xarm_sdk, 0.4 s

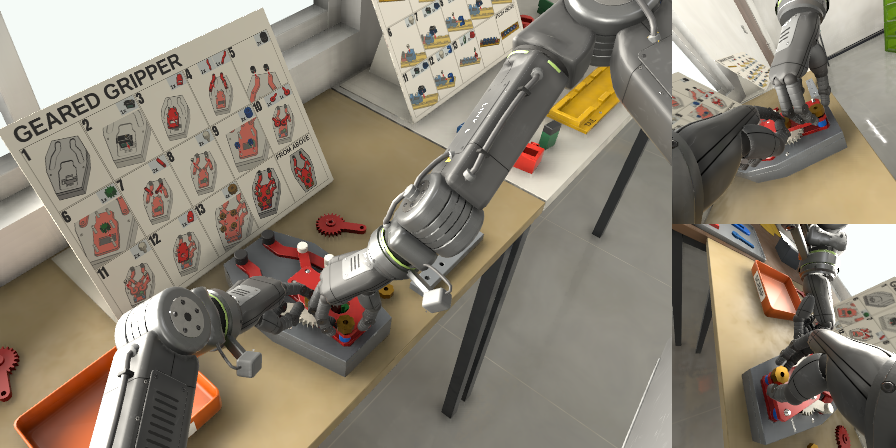R 436 -45 76, -2 -1 -100, 80 60 -2, 27, tips 13 20 105, 20 59 106, 5 59 106, -8 34 56, -18 33 50. L 495 2 66, -21 -26 -94, -20 95 -22, 0, tips 27 -65 79, 24 -92 102, 4 -33 53, -8 -32 49, -19 -32 46. Base. Camera 200 315 701, 40 -57 -72, -81 -59 1
right.set_servo_cartesian([435.9, -44.6, 76.1, -178.8, -0.2, 126.8])
right.set_gripper_position(280)
right.move_thumb(13.1, 19.7, 104.8)
right.move_index(20.3, 58.8, 105.8)
right.move_middle(5.1, 58.8, 105.6)
right.move_ring(-8.4, 33.8, 55.5)
right.move_little(-17.9, 32.7, 50.1)
left.set_servo_cartesian([494.9, 2.1, 65.8, -166.7, -14.5, -171.6])
left.set_gripper_position(0)
left.move_thumb(27.1, -65.1, 79.4)
left.move_index(24.0, -92.1, 101.9)
left.move_middle(4.5, -33.4, 53.4)
left.move_ring(-8.4, -31.7, 49.4)
left.move_little(-18.6, -31.5, 45.8)
base.move(0.0, 0.0, 0.0)

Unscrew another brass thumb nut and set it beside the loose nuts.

right.set_servo_cartesian([437.7, -43.5, 76.2, -179.5, 0.1, 65.1])
right.set_gripper_position(281)
right.move_thumb(13.5, 19.8, 104.8)
right.move_middle(5.1, 58.9, 105.6)
right.move_ring(-8.5, 33.8, 55.6)
right.move_little(-17.3, 32.6, 49.7)
left.set_servo_cartesian([494.8, 3.0, 62.1, -167.5, -14.6, -171.2])
left.move_thumb(27.0, -65.1, 79.4)
left.move_index(21.6, -85.3, 104.0)
left.move_middle(4.4, -33.4, 53.3)
left.move_ring(-8.4, -31.9, 49.7)
left.move_little(-18.2, -31.8, 46.3)
